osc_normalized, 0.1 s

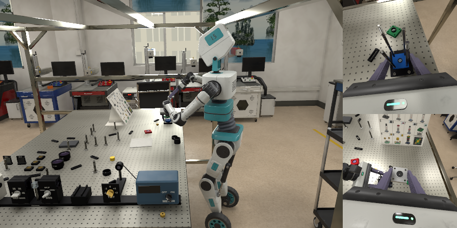R 537 -216 233, 70 18 -70, 25 -97 0, 53. L 535 -136 31, 26 -63 -73, -93 -38 0, 72. Base. Camera -357 1825 741, 38 -88 -29, -92 -39 -2

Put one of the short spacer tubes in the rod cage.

[0.000, 0.000, 0.000, 0.000, 0.000, 0.000, 0.33, -0.007, 0.018, 0.053, 0.000, 0.000, 0.000, -0.12, 0.000, 0.000, 0.000]
